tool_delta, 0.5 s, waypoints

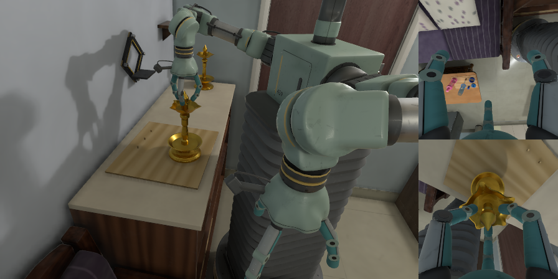R -72 374 865, 0 100 1, 17 -1 99, 44, tips 0 -30 146, 26 15 146, -26 15 146. L 134 372 265, 0 100 0, -27 0 96, 142, tips 0 82 147, 71 -41 147, -71 -41 147. Base. Camera 624, 2 53 85, 100 -5 0

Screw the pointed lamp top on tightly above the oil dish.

R500500500500500355480t500511500i490494500m510494500 L500500500500500500500 B500500500
